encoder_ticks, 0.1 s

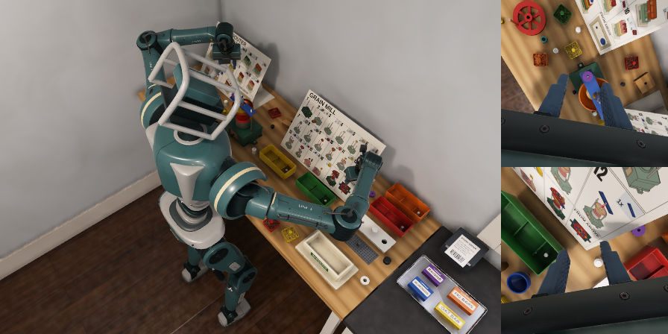R joints 75 55 -83 81 -88 69 -36, 545 -302 141, 15 26 -96, 87 -49 0, 42. L joints 121 67 -101 113 -90 103 94, 427 355 363, 19 24 -95, 78 -62 0, 43. Torso joints 491. Base. Camera -317 -726 1371, 38 47 -79, 78 -63 0
2902,2670,1100,2973,1051,2833,1635,42,3421,2807,902,3332,1020,3225,3122,43,491,0,0,2048

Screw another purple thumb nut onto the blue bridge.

2902,2670,1099,2972,1051,2833,1635,42,3421,2807,902,3332,1019,3224,3121,43,491,6,-28,2048
